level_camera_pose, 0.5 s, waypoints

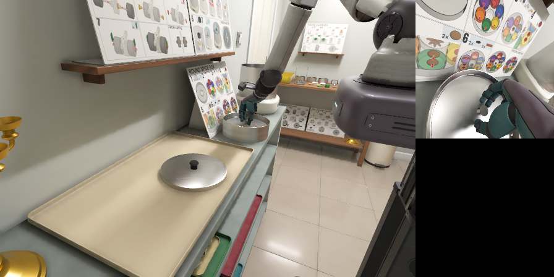R 185 335 985, 0 100 -1, -34 1 94, 32, tips 15 24 124, 24 71 125, 6 70 125, -10 41 64, -22 39 58. Base. Camera 400, 2 40 92, 100 -4 0
R546584496500600499466501594032t500500500i500500500m500500500r500500500l500500500 B500500500

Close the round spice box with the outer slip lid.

R523576461500600500466500594031i500498500m501499500r500499502l500500501
